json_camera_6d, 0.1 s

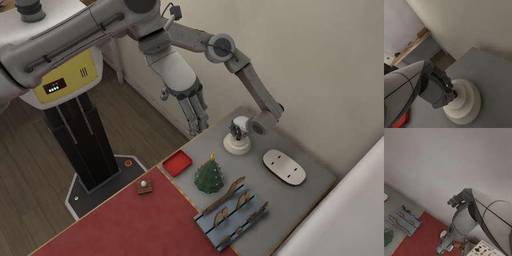R -19 -42 621, -2 62 78, 67 59 -45, 104, tips 9 -10 133, 25 112 135, 7 113 135, -11 113 131. L 228 30 1299, -2 62 79, 56 66 -50, 12, tips 17 -38 133, 25 -65 134, 6 -68 135, -11 -64 132. Base. Camera 1111, 2 -62 -78
{"right": {"position": [-0.019, -0.042, 0.621], "rotation": [0.742, -0.515, 0.429, 0.670, 0.591, -0.449], "gripper": 0.104, "thumb": [0.009, -0.010, 0.133], "index": [0.025, 0.112, 0.135], "middle": [0.007, 0.113, 0.135], "ring": [-0.011, 0.113, 0.131]}, "left": {"position": [0.228, 0.030, 1.299], "rotation": [0.829, -0.431, 0.356, 0.559, 0.658, -0.505], "gripper": 0.012, "thumb": [0.017, -0.038, 0.133], "index": [0.025, -0.065, 0.134], "middle": [0.006, -0.068, 0.135], "ring": [-0.011, -0.064, 0.132]}, "base": [0.000, 0.000, 0.000]}

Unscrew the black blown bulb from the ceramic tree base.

{"right": {"position": [-0.019, -0.042, 0.621], "rotation": [0.742, -0.514, 0.430, 0.670, 0.592, -0.448], "gripper": 0.104, "thumb": [0.009, -0.010, 0.133], "index": [0.025, 0.112, 0.135], "middle": [0.007, 0.113, 0.135], "ring": [-0.011, 0.113, 0.131]}, "left": {"position": [0.228, 0.032, 1.301], "rotation": [0.469, -0.684, 0.559, 0.883, 0.378, -0.278], "gripper": 0.000, "thumb": [0.019, -0.061, 0.124], "index": [0.023, -0.054, 0.130], "middle": [0.007, -0.060, 0.132], "ring": [-0.011, -0.064, 0.132]}, "base": [0.000, 0.000, 0.000]}
